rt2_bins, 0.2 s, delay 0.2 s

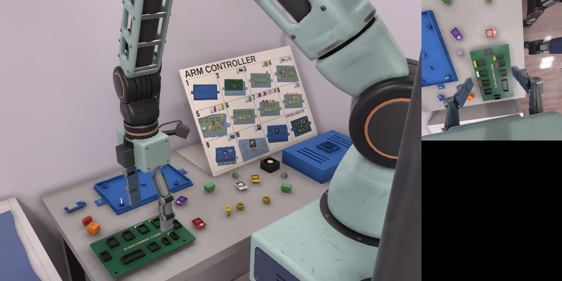R 439 136 80, 0 -1 -100, -100 -8 0, 105. Base. Camera -210 448 598, 72 -52 -45, -59 -81 -1

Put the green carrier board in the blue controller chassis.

0 128 129 125 128 128 128 61 128 128 128
